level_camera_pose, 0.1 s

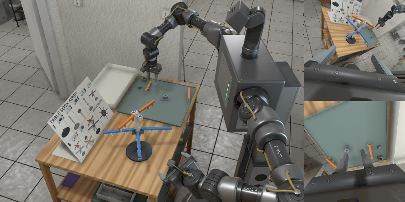R -6 1171 1589, 4 100 8, -91 1 41, 38. L 71 978 765, -34 52 78, 76 -33 55, 110. Base. Camera 1368, -1 65 76, 100 1 0
R499793647504600508409501541038 L518745441466552578576467555110 B500500500

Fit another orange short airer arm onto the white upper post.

R497801659506599516408500538038
